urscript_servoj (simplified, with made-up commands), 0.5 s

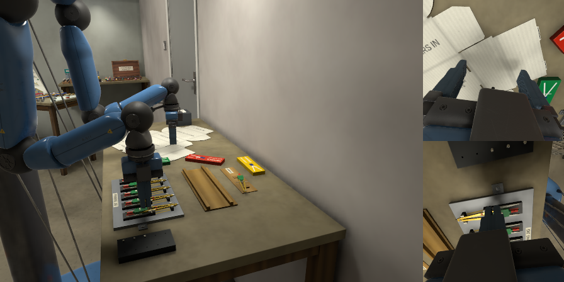R joints 9 -14 128 0 -114 69, 328 -257 59, 0 -1 -100, -98 -20 0, 3. L joints 12 -2 116 0 -114 -13, 400 287 57, 0 0 -100, 0 -100 0, 94. Torso joints 686. Base. Camera 420 -941 441, 11 94 -31, 99 -13 -2
right: servoj([0.1604, -0.2529, 2.2340, -0.0076, -1.9816, 1.2052])
right: rq_move(246)
left: servoj([0.2179, -0.0412, 2.0293, -0.0007, -1.9885, -0.2183])
left: rq_move(0)
set_torso([0.686])
set_base([0.000, 0.000, 0.0000])

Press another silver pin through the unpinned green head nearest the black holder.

right: servoj([-0.3406, -0.3282, 2.2903, 0.0022, -1.9626, 1.7103])
right: rq_move(255)
set_base([0.000, 0.000, -0.0003])
